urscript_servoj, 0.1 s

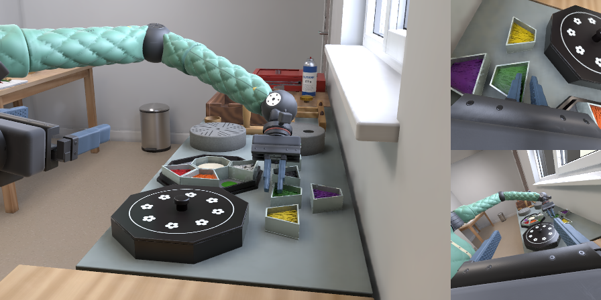R joints 25 61 -11 125 -45 51 -42, 613 -245 292, 14 99 -7, 98 -15 -12, 110. L joints 93 51 -107 90 -45 52 -72, 850 217 40, 1 -71 -71, -100 -1 0, 18. Torso joints 522. Camera 914 -762 437, -17 94 -30, 98 17 0
servoj([0.4312, 1.0673, -0.1835, 2.1839, -0.7941, 0.8891, -0.7390]) # right
rq_move(0) # right
servoj([1.6211, 0.8839, -1.8652, 1.5685, -0.7767, 0.9086, -1.2483]) # left
rq_move(212) # left
set_torso([0.522])

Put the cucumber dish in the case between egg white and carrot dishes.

servoj([1.6167, 0.8839, -1.8649, 1.5674, -0.7782, 0.9063, -1.2512]) # left
